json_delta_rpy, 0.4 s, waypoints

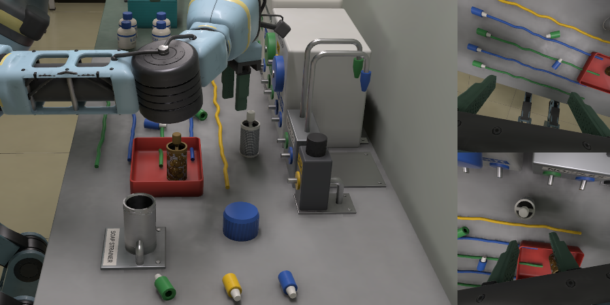R 549 -92 131, -1 0 -100, 26 -97 0, 47. L 419 149 275, -1 1 -100, 0 -100 -1, 110. Camera 296 -1369 721, 17 86 -48, 98 -17 3

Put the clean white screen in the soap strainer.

{"right": {"position": {"x": 41.5, "y": 23.1, "z": -2.1}, "rotation": {"roll": 0.0, "pitch": -0.4, "yaw": 0.0}}, "left": {"position": {"x": 0.0, "y": 0.0, "z": -0.1}}}
